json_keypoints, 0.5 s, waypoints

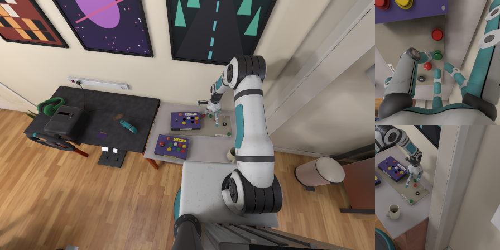R 625 47 60, 0 0 -100, 57 -82 0, 31, tips 0 -24 146, 112 -36 130, 14 19 146, -14 19 147, -112 -36 130. Camera 9 191 971, 48 3 -87, 6 -100 0
{"arm": {"points": [624.4, 47.2, 179.7, 610.0, 68.3, 59.7, 639.1, 26.5, 59.6], "thumb": [0.0, -23.6, 146.4], "index": [112.2, -36.4, 129.6], "middle": [13.8, 19.0, 146.2], "ring": [-13.9, 18.8, 146.6], "little": [-111.8, -35.9, 130.0]}}

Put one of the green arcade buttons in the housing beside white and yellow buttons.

{"arm": {"points": [625.4, 47.9, 168.6, 610.6, 68.8, 48.6, 640.0, 27.1, 48.6], "thumb": [0.0, -23.2, 146.2], "index": [111.7, -36.2, 130.0], "middle": [13.8, 19.1, 146.2], "ring": [-13.9, 18.9, 146.6], "little": [-112.6, -36.1, 129.2]}}
